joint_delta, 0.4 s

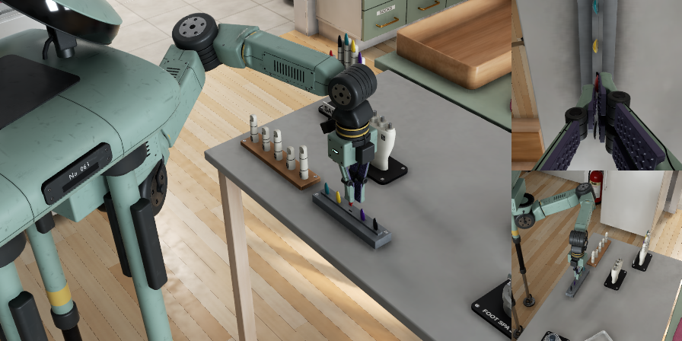R joints -21 109 84 115 71 87 -166, 557 -275 78, 0 0 -100, 94 -33 0, 2. Torso joints 592. Base. Camera -509 -884 1034, 63 51 -59, 58 -81 -7

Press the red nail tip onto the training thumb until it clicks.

R412521422489447561572498 B500500500
